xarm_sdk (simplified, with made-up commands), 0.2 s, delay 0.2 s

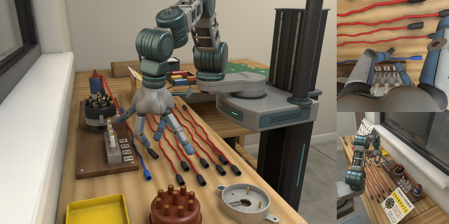R 557 273 929, 4 -10 -99, 84 54 -2, 23, tips 0 -21 157, 124 0 138, 0 21 157, -124 0 138. Base. Camera 755 963 1283, -32 -88 -36, -94 34 -2
arm.set_servo_cartesian([557.0, 272.8, 928.7, -178.9, 6.0, 123.0])
arm.set_gripper_position(123)
arm.move_thumb(0.0, -21.0, 157.4)
arm.move_index(123.9, 0.0, 138.2)
arm.move_middle(0.0, 21.2, 157.5)
arm.move_ring(-123.8, 0.0, 138.4)
base.move(0.0, 0.0, 0.0)

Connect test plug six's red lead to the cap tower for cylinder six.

arm.set_servo_cartesian([552.2, 256.2, 889.9, -179.7, 5.9, 123.4])
arm.set_gripper_position(124)
arm.move_thumb(0.0, -20.9, 157.4)
arm.move_index(123.6, 0.0, 138.6)
arm.move_middle(0.0, 21.7, 157.5)
arm.move_ring(-123.3, 0.0, 138.7)
